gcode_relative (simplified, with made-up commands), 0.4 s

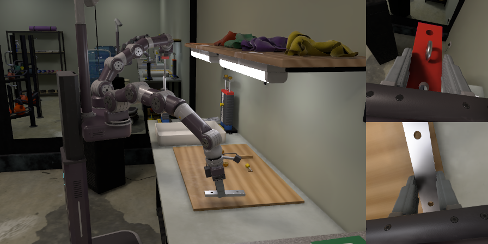R 341 -711 61, 19 -7 -98, -36 -93 -1, 32. L 588 521 520, 23 83 -50, 96 -28 -1, 50. Base. Camera -276 -1707 662, 40 88 -26, 91 -41 0

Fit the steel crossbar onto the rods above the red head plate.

T1 G91 G1 X-0.5 Y0.6 Z6.1 A0.0 B0.0 C0.0 S0.0
T2 G91 G1 X-0.5 Y0.4 Z0.1 A0.0 B0.0 C0.0 S39.6
